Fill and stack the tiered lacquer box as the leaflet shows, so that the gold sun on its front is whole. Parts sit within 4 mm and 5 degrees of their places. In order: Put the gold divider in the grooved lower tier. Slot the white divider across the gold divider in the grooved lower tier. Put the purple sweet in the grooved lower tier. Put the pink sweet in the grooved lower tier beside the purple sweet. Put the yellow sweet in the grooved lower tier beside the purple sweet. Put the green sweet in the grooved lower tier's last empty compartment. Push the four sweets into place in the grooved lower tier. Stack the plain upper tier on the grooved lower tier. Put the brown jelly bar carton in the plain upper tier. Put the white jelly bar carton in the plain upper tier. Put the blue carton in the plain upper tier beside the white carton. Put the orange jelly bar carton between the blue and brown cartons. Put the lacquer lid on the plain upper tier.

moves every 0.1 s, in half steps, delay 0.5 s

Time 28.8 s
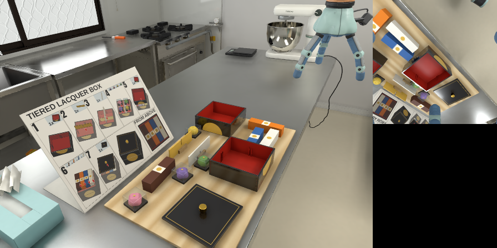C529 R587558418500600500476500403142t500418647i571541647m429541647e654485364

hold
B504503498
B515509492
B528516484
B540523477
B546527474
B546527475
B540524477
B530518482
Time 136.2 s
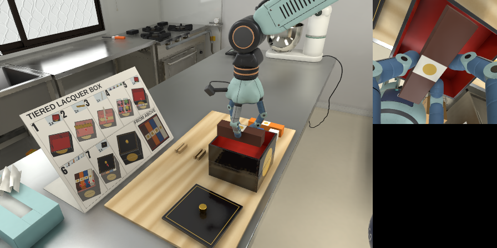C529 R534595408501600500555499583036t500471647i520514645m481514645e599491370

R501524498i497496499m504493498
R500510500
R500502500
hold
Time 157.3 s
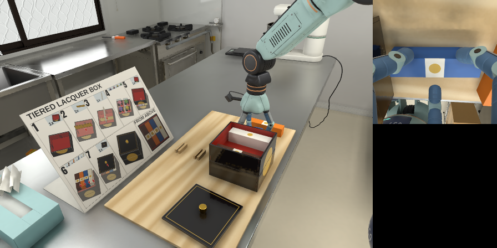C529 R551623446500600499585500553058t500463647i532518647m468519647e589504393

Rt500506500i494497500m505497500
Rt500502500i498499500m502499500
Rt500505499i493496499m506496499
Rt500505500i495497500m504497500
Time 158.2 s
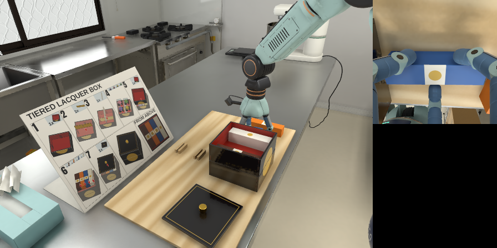C529 R551626446500600499585500553051t500466647i529516647m471517646e588505394

Ri489495496m510494496
R500498500t500507498i491496497
R500488500i493499498m511494497
R500472500m510494497
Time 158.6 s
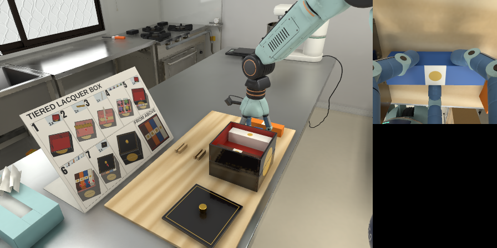C529 R551626446500600499585500553045t500470647i527515647m474515647e588505394

R500448500i493500498
R501426498t500504499m511493496
R498408499i493501498
R498400499m510493496
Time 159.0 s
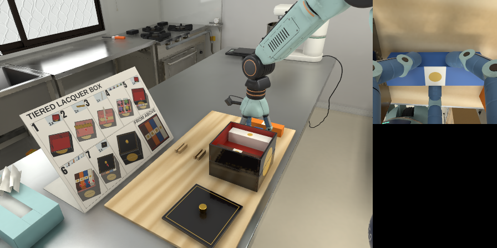C529 R551626446500600499585500553038t500473645i522510645m474515646e588505394

R498400493501494498500
R493406484501482498500i493501498
R486430467500464500500
R480456455498448499500
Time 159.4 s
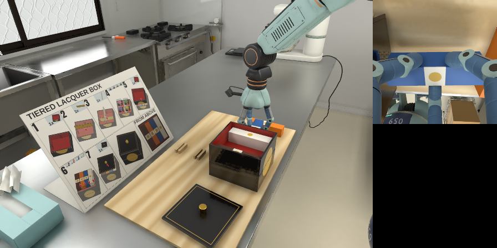C529 R551615446500600500585500553037t500474645i522510645m474515647e592501390

R478480448498440499500i493497497m511494496
R475496445500438500500
R478502445500438500500
R478504445498438499500i493499498
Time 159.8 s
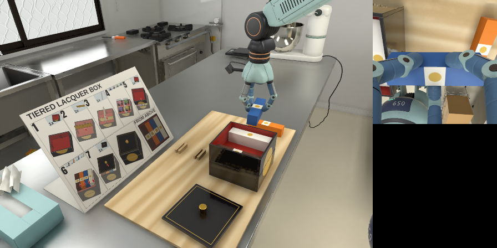C529 R551594444501600501581499558037t500474646i521511645m474515647e598494382

R477504447498436499500i494500498
R475504445500436500500
R478504445500438500500
R480506446498440499500i493501498
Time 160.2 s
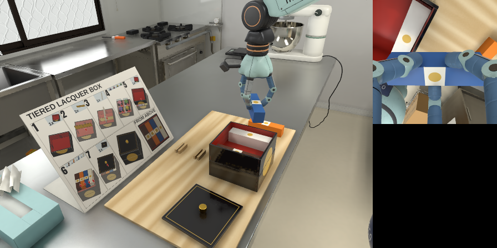C529 R546588433501600501549499587037t500474646i521510645m474515647e601492375

R480508449497442500500
R480512455497448500500m510493496
R488518471500466500500
R495522488500484500500
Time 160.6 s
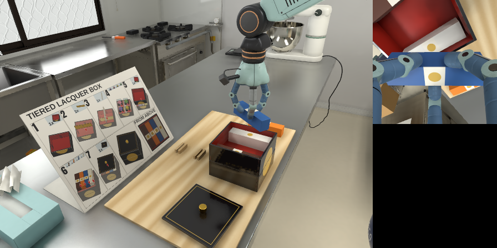C529 R541589421501600501503499600037t500474646i521509645m474515647e602491371

R498514496
hold
hold
hold
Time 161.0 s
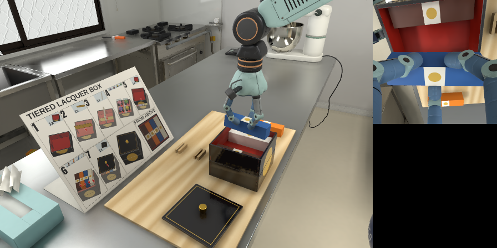C529 R536591410501600501460500592037t500474646i521510645m473515647e602490369

hold
R500508503501500498500
R500520506502500494500
R500534506502502494500
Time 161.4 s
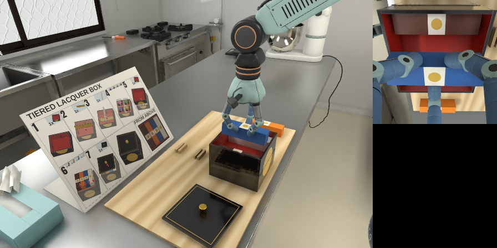C529 R535594408501600501454500589037t500474646i521510645m473515647e600491369

R499544504503502497500
R500546503501500498500
R502542501
R500532500
R500522500
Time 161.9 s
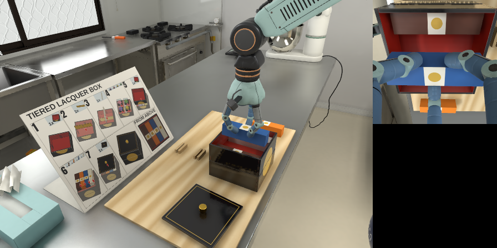C529 R535597409503600502454500589037t500474646i521510645m473515647e599491370

R500510500
hold
hold
R500500500t500502499i497501499m505497498
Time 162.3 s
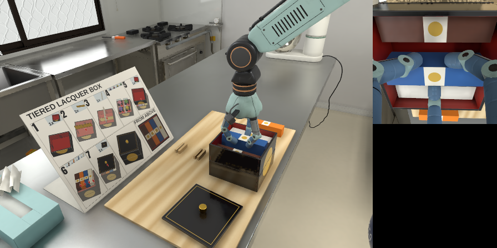C529 R535606410505600502454500589037t500474646i521510645m473515647e594494373

Rt500499500i499500500m500499500
Rt500498500i502501500m498501500
Rt500496500i504502500m497502500
Rt500496500m497502500
hold
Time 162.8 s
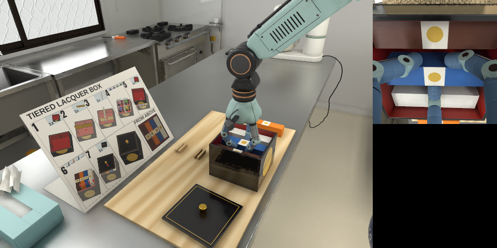C529 R535609410505600503454500589037t500474646i521510645m473515647e593495373

Rt500499500i501501500
Rm498502500
R501500498507500495500m497502500
R500498497519500487500
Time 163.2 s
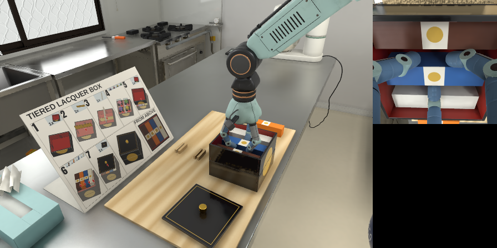C529 R535609410505600503454500589043t500471646i523511645m471516647e592495373

R498496499527500483500
R502496504528500482500t500499500i502502501m502499500
R507498511522500487500i502503501
R507498514511500493500
R508500512504500498500i501502500
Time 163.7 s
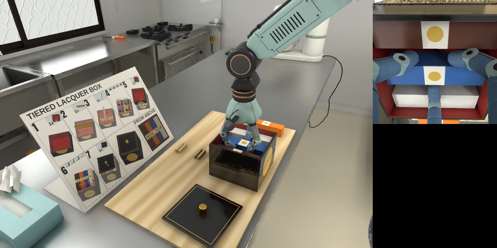C529 R536609410506600505454499589046t500469646i525512645m470517646e592495373

R508500509i501501500
R505500507
hold
hold
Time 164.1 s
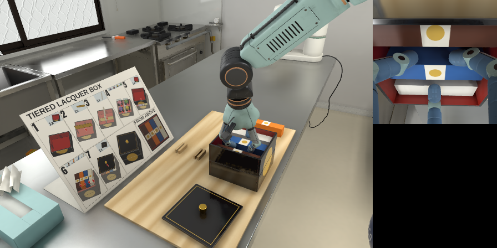C529 R536608411518596523453488588048t500469646i526513645m469517646e589496371

hold
R500486500t500495501i504503501m497502500
R500470500
R505450507499504502500i503503501m498502500
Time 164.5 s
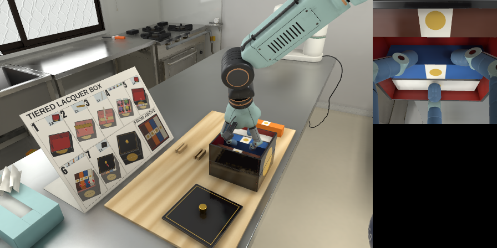C529 R538608413519595525453487587049t500468646i528515646m470516646e589496371

R510438519499508504500i502502500
R523452541498520509500
R537476565498534512500
R547496587497546516500
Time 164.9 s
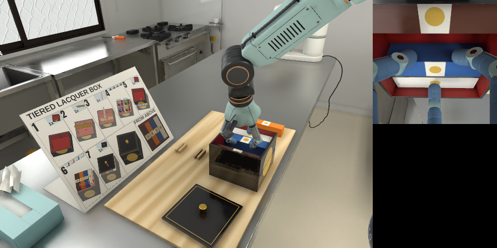C529 R538606413519595525453487587053t500466646i529516646m469517647e590495371

R556510599495552519500
R562516604495554519500
R562516607494556516500
R559516604493556515500
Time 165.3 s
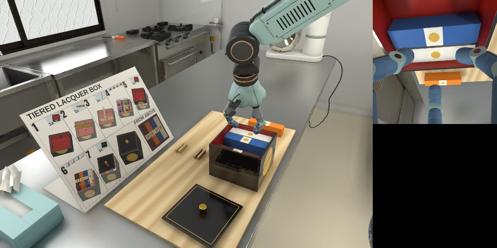C529 R542596420516596521464486592057t500464647i532518646m468519647e597492370

R559518601491556514500
R558528596491552511500
R551542585492546509500
R535560561495532506500
